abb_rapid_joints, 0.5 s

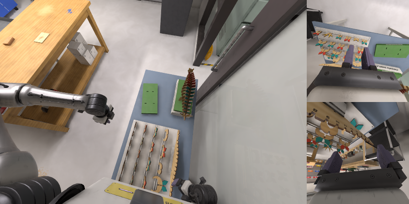R joints -54 10 -3 136 -153 97 -133, 23 -188 202, -31 34 -89, -62 -78 -9, 94. L joints 88 65 -123 136 68 -73 -16, 293 294 340, -12 8 -99, 99 -2 -12, 24. Torso joints 704. Camera 215 13 941, 36 9 -93, 24 -97 0
T_ROB_R: MoveAbsJ [-53.6,10.1,-3.2,136.2,-153.5,96.8,-133.2], vmax, fine, tool0;
T_ROB_R: g_MoveTo 94.0;
T_ROB_L: MoveAbsJ [87.9,64.6,-123.5,136.2,68.3,-73.1,-15.9], vmax, fine, tool0;
T_ROB_L: g_MoveTo 23.8;
Set_torso [703.6];

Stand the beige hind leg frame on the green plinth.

T_ROB_R: MoveAbsJ [-53.6,10.2,-3.2,136.4,-153.4,96.9,-133.2], vmax, fine, tool0;
T_ROB_L: MoveAbsJ [75.3,54.3,-124.6,132.6,58.0,-70.3,-25.7], vmax, fine, tool0;
Set_torso [702.8];
